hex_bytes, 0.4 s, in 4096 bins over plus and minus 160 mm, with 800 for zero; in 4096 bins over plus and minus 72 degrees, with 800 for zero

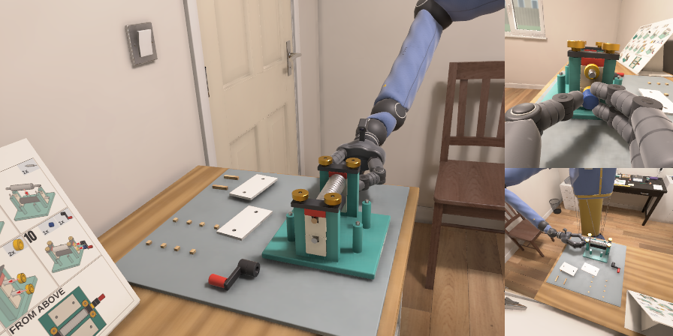R 160 364 754, -43 8 -90, -90 0 43, 9, tips 0 -18 175, 15 11 178, -15 16 177. Camera 429, -3 38 92, 100 8 0

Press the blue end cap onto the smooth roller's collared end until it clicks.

7FD80182D801800800FFF8007C0826800833826800833826
